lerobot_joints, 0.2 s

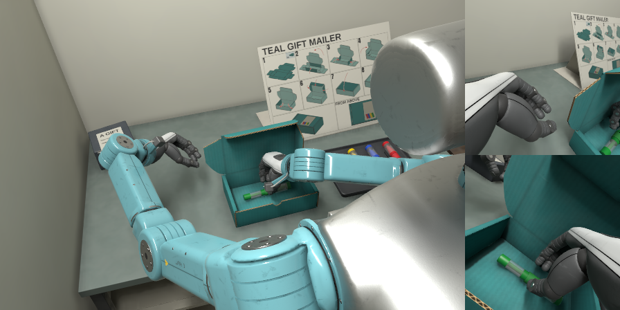R joints 53 1 -71 84 3 -76 75, 522 86 893, 16 16 -97, 99 2 16, 26, tips 15 26 124, 21 68 126, 4 67 125. L joints 51 24 -3 54 70 -80 -9, 607 257 964, -19 -69 -70, -97 24 2, 14, tips 15 -32 124, 21 -61 126, 4 -61 126. Torso joints 342. Base. Camera -176 325 1666, 73 -16 -67, -28 -96 -7
{"right_j1.pos": 52.5, "right_j2.pos": 1.2, "right_j3.pos": -70.9, "right_j4.pos": 84.1, "right_j5.pos": 3.3, "right_j6.pos": -75.5, "right_j7.pos": 75.0, "right_grip.pos": 27, "right_thumb_x.pos": 15.1, "right_thumb_y.pos": 26.2, "right_thumb_z.pos": 124.5, "right_index_x.pos": 20.8, "right_index_y.pos": 67.7, "right_index_z.pos": 125.6, "right_middle_x.pos": 4.4, "right_middle_y.pos": 67.2, "right_middle_z.pos": 125.2, "left_j1.pos": 51.3, "left_j2.pos": 23.6, "left_j3.pos": -2.6, "left_j4.pos": 53.8, "left_j5.pos": 69.7, "left_j6.pos": -80.3, "left_j7.pos": -9.2, "left_grip.pos": 15, "left_thumb_x.pos": 15.3, "left_thumb_y.pos": -32.1, "left_thumb_z.pos": 124.1, "left_index_x.pos": 21.0, "left_index_y.pos": -61.5, "left_index_z.pos": 125.6, "left_middle_x.pos": 4.4, "left_middle_y.pos": -61.4, "left_middle_z.pos": 125.6, "t1.pos": 341.8, "forward.pos": 0.0, "left.pos": 0.0, "turn_left.pos": 0.0}

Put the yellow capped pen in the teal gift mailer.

{"right_j1.pos": 54.3, "right_j2.pos": 1.8, "right_j3.pos": -68.5, "right_j4.pos": 89.9, "right_j5.pos": 9.5, "right_j6.pos": -82.6, "right_j7.pos": 72.0, "right_grip.pos": 27, "right_thumb_x.pos": 15.1, "right_thumb_y.pos": 26.3, "right_thumb_z.pos": 124.5, "right_index_x.pos": 20.7, "right_index_y.pos": 67.7, "right_index_z.pos": 125.6, "right_middle_x.pos": 4.4, "right_middle_y.pos": 67.0, "right_middle_z.pos": 125.2, "left_j1.pos": 51.3, "left_j2.pos": 23.6, "left_j3.pos": -2.6, "left_j4.pos": 53.8, "left_j5.pos": 69.7, "left_j6.pos": -80.3, "left_j7.pos": -9.2, "left_grip.pos": 15, "left_thumb_x.pos": 15.4, "left_thumb_y.pos": -32.0, "left_thumb_z.pos": 124.1, "left_index_x.pos": 21.0, "left_index_y.pos": -61.6, "left_index_z.pos": 125.8, "left_middle_x.pos": 4.4, "left_middle_y.pos": -61.3, "left_middle_z.pos": 125.6, "t1.pos": 341.9, "forward.pos": -0.1, "left.pos": 0.0, "turn_left.pos": 0.0}
